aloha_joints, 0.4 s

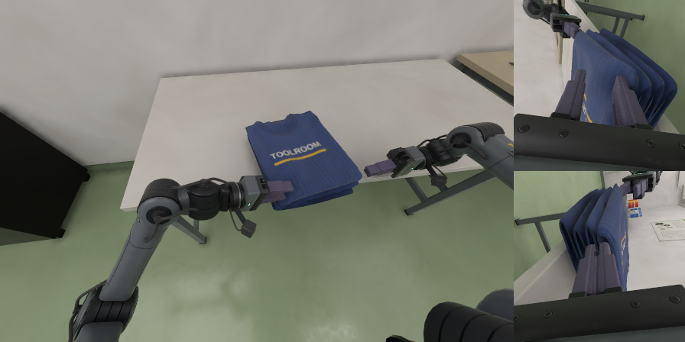R joints 105 99 -111 89 -73 76 101, 352 -464 871, 21 96 -21, 5 20 98, 4. L joints 48 12 -44 110 -65 -5 152, 384 -173 901, -10 -93 -34, 4 34 -94, 36. Torso joints 197. Base. Head -23 57. Camera 224 -27 1317, 50 -21 -84, -39 -92 0
[0.836, 0.214, -0.768, 1.913, -1.137, -0.094, 2.653, 0.38, 1.827, 1.722, -1.933, 1.547, -1.275, 1.321, 1.762, 0.05, 0.197, 0.000, 0.000, 0.000, -0.399, 0.999]

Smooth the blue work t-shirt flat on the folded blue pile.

[0.832, 0.216, -0.769, 1.915, -1.137, -0.095, 2.650, 0.38, 1.828, 1.723, -1.933, 1.548, -1.274, 1.321, 1.763, 0.08, 0.197, 0.000, 0.000, 0.000, -0.399, 0.999]
